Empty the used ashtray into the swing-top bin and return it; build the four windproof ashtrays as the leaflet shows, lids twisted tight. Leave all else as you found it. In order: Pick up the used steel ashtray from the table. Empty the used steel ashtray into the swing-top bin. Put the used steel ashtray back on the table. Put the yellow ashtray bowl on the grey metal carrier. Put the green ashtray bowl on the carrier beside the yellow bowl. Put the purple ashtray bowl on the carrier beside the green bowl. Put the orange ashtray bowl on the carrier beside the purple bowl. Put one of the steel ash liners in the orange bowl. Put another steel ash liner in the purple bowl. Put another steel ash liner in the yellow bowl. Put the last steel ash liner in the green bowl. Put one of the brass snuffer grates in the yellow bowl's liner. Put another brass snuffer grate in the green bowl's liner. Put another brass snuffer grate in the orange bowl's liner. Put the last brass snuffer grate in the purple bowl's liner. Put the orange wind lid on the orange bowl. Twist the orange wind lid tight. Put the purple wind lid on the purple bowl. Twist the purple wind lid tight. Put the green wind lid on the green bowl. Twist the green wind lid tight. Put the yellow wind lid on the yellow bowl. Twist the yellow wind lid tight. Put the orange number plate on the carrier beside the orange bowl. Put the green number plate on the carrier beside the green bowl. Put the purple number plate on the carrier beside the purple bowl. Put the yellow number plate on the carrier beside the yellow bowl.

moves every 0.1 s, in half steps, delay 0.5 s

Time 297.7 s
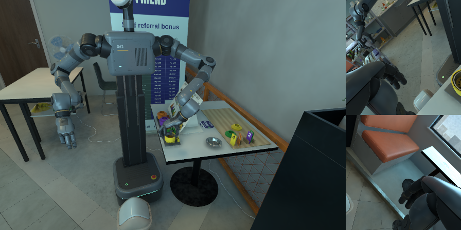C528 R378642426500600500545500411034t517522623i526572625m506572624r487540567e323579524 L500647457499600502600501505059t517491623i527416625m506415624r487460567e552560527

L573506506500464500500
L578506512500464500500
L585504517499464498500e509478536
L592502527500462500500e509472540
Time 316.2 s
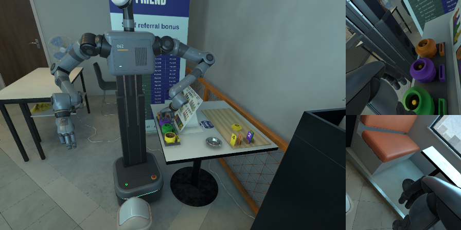C528 R378642426500600500545500411034t517522623i526572625m506572624r487540567e323578524 L494657516500600501581500441057t517490623i527417625m506417624r487460567e556558554

L557478428500464500500e506478486
L564478431498464501500
L572478434498462501500
L576478438500462500500
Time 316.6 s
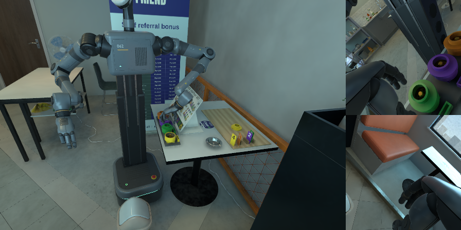C528 R378642426500600500545500411034t517522623i526572625m506572624r487540567e323578524 L498653508500600500600500491058t517490623i527416625m506416624r487460567e557551562

L584478444500464500500
L589478450498464501500
L594478456498464501500
L598480463500464500500
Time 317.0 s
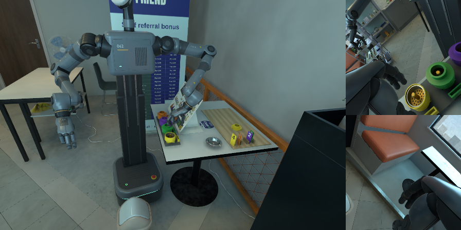C528 R378642426500600500545500411034t517522623i526572625m506572624r487540567e323578524 L511649492500600500598500518058t517491623i527416625m506416624r487460567e558547559

L603482469500464500500
L606484479500464500500
L606486488500464500500
L608488496499464498500e500490504
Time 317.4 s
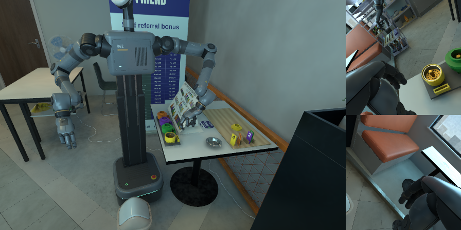C528 R378642426500600500545500411034t517522623i526572625m506572624r487540567e323578524 L529644480499600500589501545058t517491623i527416625m506416624r487460567e558544559

L608492505499464498500e500490504
L607494512500462500500e499496503
L606496522500462500500e499498507
L601502531500464500500e499502507
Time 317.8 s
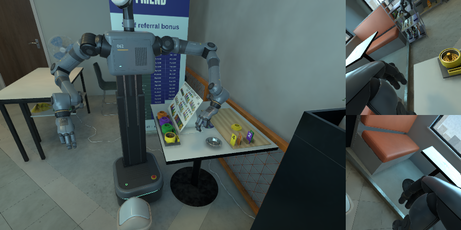C528 R378642426500600500545500411034t517522623i526572625m506572624r487540567e323578524 L552640474499600500574501567058t517491623i527416625m506416624r487460567e558543559

L597506540500464500500e499506507
L595506546500464500500e498504505
L589512551500464500500e496504509
L583516556500464500500e497510508
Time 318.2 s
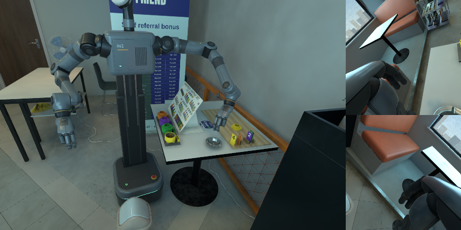C528 R378642426500600500545500411034t517522623i526572625m506572624r487540567e323578524 L572638475499600500555501583058t517491623i527416625m506416624r487460567e558541560

L577518562500462500500e498512510
L572522566499462498500e496510513
L566526572499464498500e497514511
L558528574500464500500e493520517
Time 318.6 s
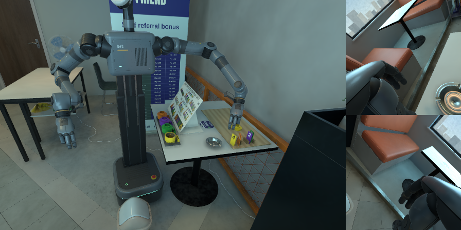C528 R378642426500600500545500411034t517522623i526572625m506572624r487540567e323578524 L596640484499600499527501596058t517491623i527416625m506416624r487460567e558542561

L553530576500464500500e489526523
L547536579500464500500e489530522
L541538580502464499500e488534524
L535542581500462500500
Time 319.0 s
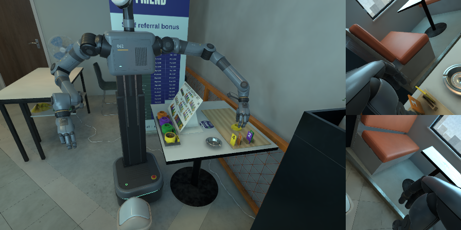C528 R378642426500600500545500411034t517522623i526572625m506572624r487540567e323578524 L611643496499600499502501600058t517491623i527416625m506416624r487460567e558545563

L529546584500462500500
L522548578500466500500
L515548569500470500500
L509546556502474499500
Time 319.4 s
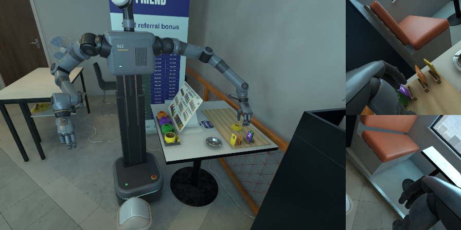C528 R378642426500600500545500411034t517522623i526572625m506572624r487540567e323578524 L624651515499600499472501596058t517491623i527416625m506416624r487460567e556550567

L505540540502482499500
L502532526500490500500
L500516509500496500500
L501504502
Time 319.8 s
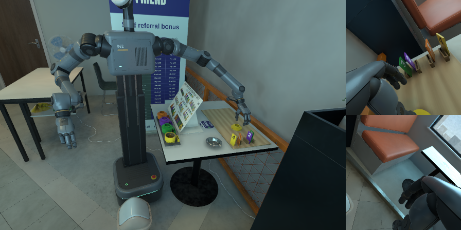C528 R378642426500600500545500411034t517522623i526572625m506572624r487540567e323578524 L630661532499600498448501585058t517491623i527416625m506416624r487460567e553558571

L500500500
hold
L496504502500498500500
L496512509502496499500
